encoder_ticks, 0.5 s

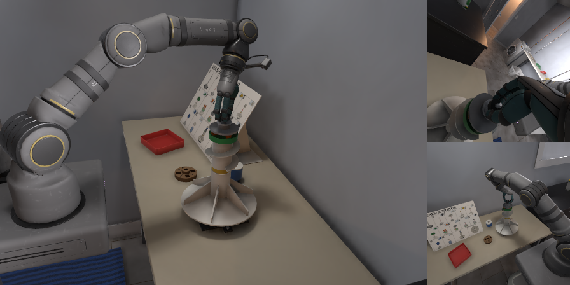R joints -29 45 -24 52 -7 116 138, 488 71 309, -1 -1 -100, -67 -74 1, 21, tips 14 21 104, 18 54 105, 4 55 104. Torso joints 500. Base. Camera 192 -678 657, 30 83 -47, 95 -31 5
1713,2559,1778,2635,1965,3366,3622,21,14,21,104,18,54,105,4,55,104,500,0,0,2048

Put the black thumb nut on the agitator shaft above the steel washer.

1603,2493,1680,2765,1937,3240,3476,29,13,17,105,18,60,105,4,61,105,499,0,0,2048
